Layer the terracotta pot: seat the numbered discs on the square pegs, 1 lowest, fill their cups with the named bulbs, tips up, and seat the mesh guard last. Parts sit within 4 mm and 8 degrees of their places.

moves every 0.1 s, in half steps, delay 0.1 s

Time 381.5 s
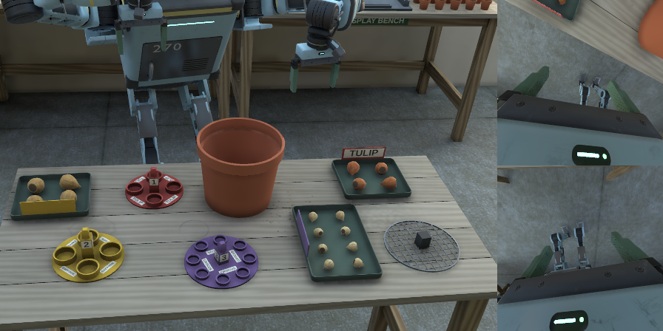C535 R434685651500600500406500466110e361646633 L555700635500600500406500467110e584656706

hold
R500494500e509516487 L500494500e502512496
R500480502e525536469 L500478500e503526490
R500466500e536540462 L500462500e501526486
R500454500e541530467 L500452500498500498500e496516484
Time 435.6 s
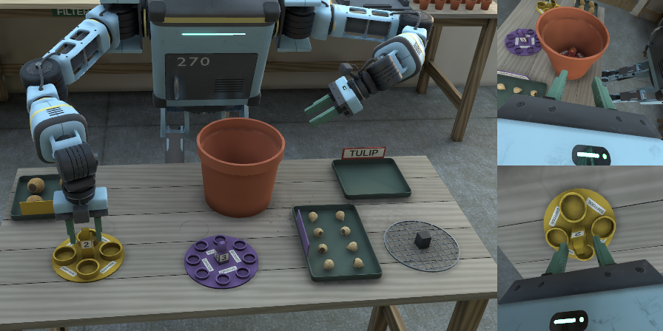C535 R420740512500600500598500521046e386676581 L549698591419558489487500599047e627665667

hold
R500502500500500500470
R500500500
hold
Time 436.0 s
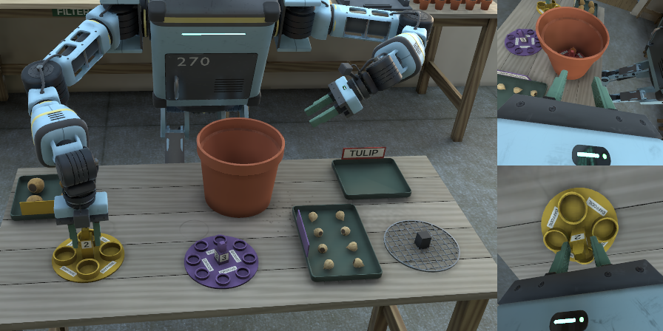C535 R420742512500600500598500522026e386677581 L549698591419558489487500599047e627665667

hold
hold
R502492500
R504480504
R520450514
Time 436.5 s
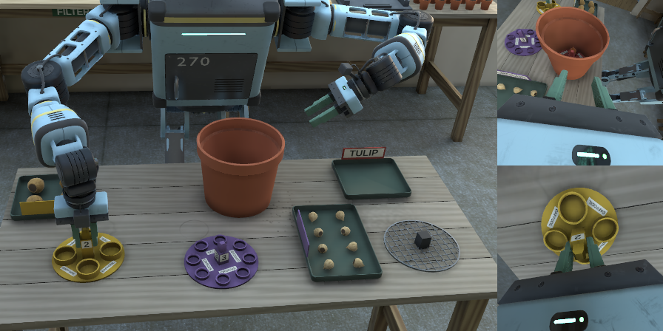C535 R420741512500600500598500521025e386677581 L549698591419558489487500599047e627665667

R537420528
R563394546500502500500e488450499
R583382562
R594376570
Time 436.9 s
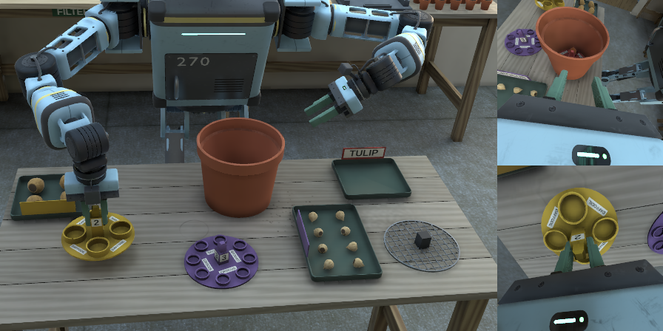C535 R431722520500600499598500521025e383667581 L549698591419558489487500599047e627664667

R599376576502502500500
R601386576
R601402576502502500500e545438485
R603432576e551438487
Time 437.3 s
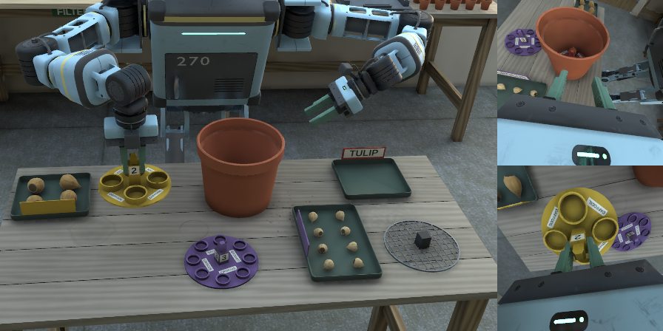C535 R452697536500600500598500519025e390656578 L549698591419558489487500599047e627665667

R600462574500502500500
R600486574500504500500
R600494574
R598498574
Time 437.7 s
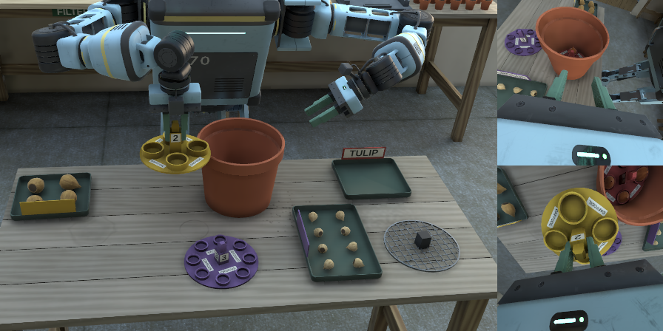C535 R473690552500600499599500517025e404650575 L549698591419558489487500599047e627664667

R598500574500502500500
R598500574
R594500572500502500500
R579506560
